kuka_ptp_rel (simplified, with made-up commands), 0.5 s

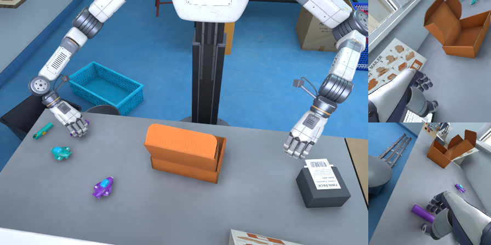R joints 9 51 -11 57 95 -74 -100, 425 -496 776, 0 0 -100, 36 93 0, 38, tips 15 20 124, 21 73 125, 4 74 125, -12 74 122, -28 76 109. L joints 14 59 -28 101 70 -50 -19, 504 327 896, 0 0 -100, -80 61 0, 37, tips 15 -21 124, 21 -73 125, 4 -73 125, -13 -73 122, -27 -76 109. Torso joints 798. Base. Camera 1093 57 1608, -67 -11 -74, -14 99 -1

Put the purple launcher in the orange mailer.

R: PTP_REL {A1 -0.15, A2 0.09, A3 0.08, A4 0.24, A5 0.04, A6 0.00, A7 0.13}
R: GRIP(23.9)
R: SET_thumb({thumb_x 0.0, thumb_y 6.7, thumb_z 0.0})
R: SET_index({index_x -0.1, index_y -7.9, index_z 0.0})
R: SET_middle({middle_x 0.1, middle_y -7.8, middle_z 0.0})
R: SET_ring({ring_x 0.0, ring_y -10.3, ring_z 0.0})
R: SET_little({little_x 0.1, little_y -11.3, little_z 0.0})
L: GRIP(36.4)
